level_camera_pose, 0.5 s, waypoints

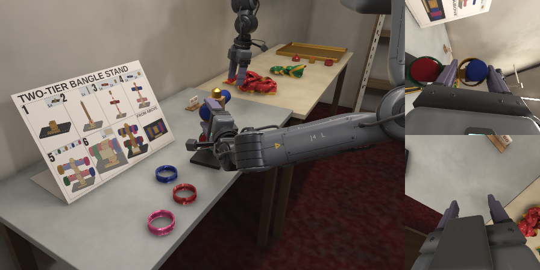R 135 376 1180, -13 99 1, -30 -5 95, 70. L 18 362 812, -31 -10 95, 14 -99 -6, 66. Base. Camera 532, 0 47 88, 100 -1 0
R534594545487599501470495595070 L505591453469490595514401494066 B500500500

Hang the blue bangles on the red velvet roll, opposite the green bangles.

L505591450469491595513401495075
